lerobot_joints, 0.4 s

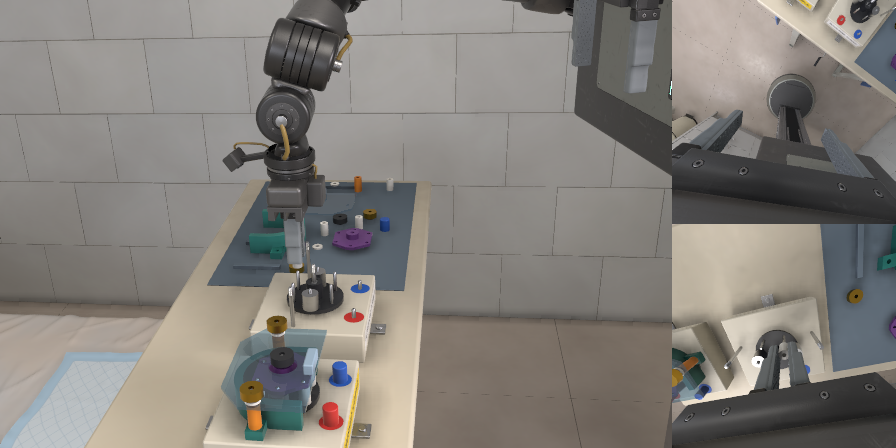R joints 102 3 -123 77 -61 19 3, 584 -83 113, 0 0 -100, -31 -95 0, 13. L joints 143 27 -83 144 -59 51 -135, 255 142 403, 0 0 -100, 0 -100 0, 110. Torso joints 828. Base. Camera 684 932 623, -14 -90 -42, -98 18 -4
{"right_j1.pos": 102.4, "right_j2.pos": 3.2, "right_j3.pos": -122.7, "right_j4.pos": 77.3, "right_j5.pos": -61.2, "right_j6.pos": 18.6, "right_j7.pos": 3.2, "right_grip.pos": 12, "left_j1.pos": 143.5, "left_j2.pos": 27.0, "left_j3.pos": -82.7, "left_j4.pos": 143.9, "left_j5.pos": -59.4, "left_j6.pos": 50.8, "left_j7.pos": -135.0, "left_grip.pos": 100, "t1.pos": 828.0, "forward.pos": 0.0, "left.pos": 0.0, "turn_left.pos": 0.0}

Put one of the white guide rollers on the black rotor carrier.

{"right_j1.pos": 101.5, "right_j2.pos": 3.1, "right_j3.pos": -123.0, "right_j4.pos": 77.0, "right_j5.pos": -60.8, "right_j6.pos": 18.0, "right_j7.pos": 3.1, "right_grip.pos": 0, "left_j1.pos": 143.5, "left_j2.pos": 26.9, "left_j3.pos": -82.7, "left_j4.pos": 143.9, "left_j5.pos": -59.4, "left_j6.pos": 50.8, "left_j7.pos": -134.9, "left_grip.pos": 100, "t1.pos": 828.0, "forward.pos": 0.0, "left.pos": 0.0, "turn_left.pos": 0.0}
